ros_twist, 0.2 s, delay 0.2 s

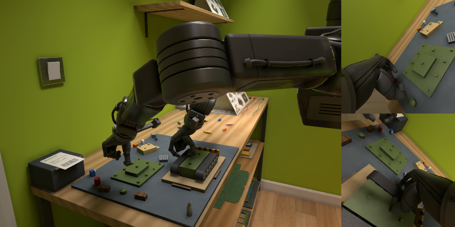R 445 87 50, -22 5 -97, 98 2 -22, 18, tips 14 17 91, 14 59 92, 5 37 54, -9 36 47, -18 35 43. L 572 257 81, 0 0 -100, -94 34 0, 19, tips 14 -17 91, 14 -62 92, 5 -36 62, -8 -34 56, -18 -33 50. Base. Camera 142 760 411, 44 -85 -27, -89 -46 -2

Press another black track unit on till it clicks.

right_twist: {linear: {x: 0.043, y: 0.004, z: -0.023}, angular: {x: -0.09, y: -0.06, z: 0.00}}
right_gripper: {position: 0.020}
right_thumb: {thumb_x: 0.000, thumb_y: 0.000, thumb_z: 0.000}
right_index: {index_x: 0.000, index_y: 0.000, index_z: 0.000}
right_middle: {middle_x: 0.000, middle_y: -0.001, middle_z: 0.016}
right_ring: {ring_x: 0.000, ring_y: 0.000, ring_z: 0.000}
right_little: {little_x: 0.001, little_y: 0.002, little_z: -0.010}
left_twist: {linear: {x: 0.000, y: 0.000, z: 0.000}, angular: {x: 0.00, y: 0.00, z: 0.00}}
left_gripper: {position: 0.019}
left_thumb: {thumb_x: 0.000, thumb_y: 0.000, thumb_z: 0.000}
left_index: {index_x: 0.000, index_y: 0.000, index_z: 0.000}
left_middle: {middle_x: 0.000, middle_y: 0.000, middle_z: 0.000}
left_ring: {ring_x: 0.000, ring_y: 0.000, ring_z: 0.000}
left_little: {little_x: 0.000, little_y: 0.000, little_z: 0.000}
cmd_vel: {linear: {x: 0.000, y: 0.000}, angular: {z: 0.00}}
